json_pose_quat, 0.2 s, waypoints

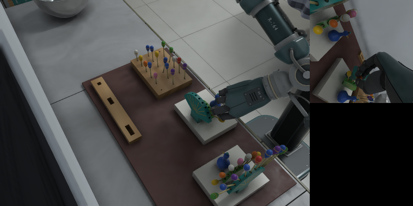R 524 16 989, 6 -59 -81, 100 2 5, 2, tips 16 38 124, 24 54 125, 5 56 125, -10 43 56, -22 42 51. Base. Camera 905 301 1585, -32 -52 -79, -85 53 0
{"arm": {"position": [0.524, 0.016, 0.989], "rotation": [0.239, 0.670, 0.674, -0.199], "gripper": 0.002, "thumb": [0.016, 0.038, 0.124], "index": [0.024, 0.054, 0.125], "middle": [0.005, 0.056, 0.125], "ring": [-0.010, 0.043, 0.056], "little": [-0.022, 0.042, 0.051]}, "base": [0.000, 0.000, 0.000]}

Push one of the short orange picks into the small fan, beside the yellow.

{"arm": {"position": [0.523, 0.013, 0.984], "rotation": [0.239, 0.670, 0.674, -0.200], "gripper": 0.000, "thumb": [0.017, 0.052, 0.118], "index": [0.022, 0.048, 0.122], "middle": [0.006, 0.049, 0.121], "ring": [-0.010, 0.042, 0.056], "little": [-0.021, 0.041, 0.051]}}
